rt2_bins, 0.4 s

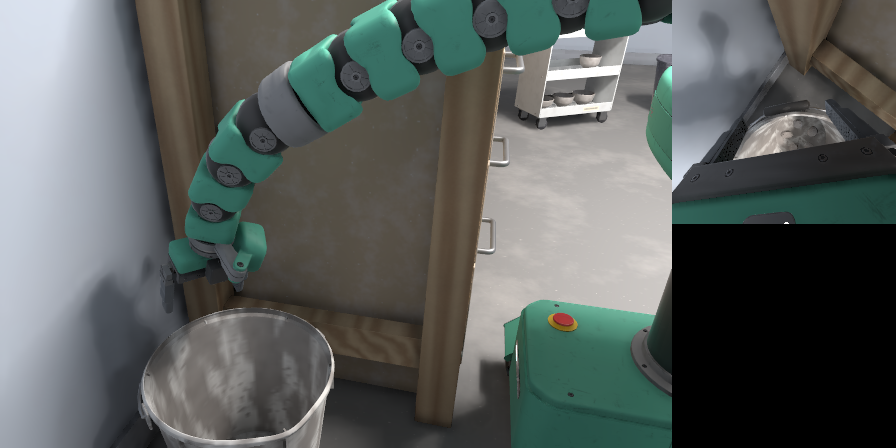R 774 101 309, 30 -17 -94, -65 -76 -7, 110. Camera 381 741 827, 23 -85 -48, -97 -25 0

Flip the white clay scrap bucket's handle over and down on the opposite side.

0 128 128 121 128 128 128 0
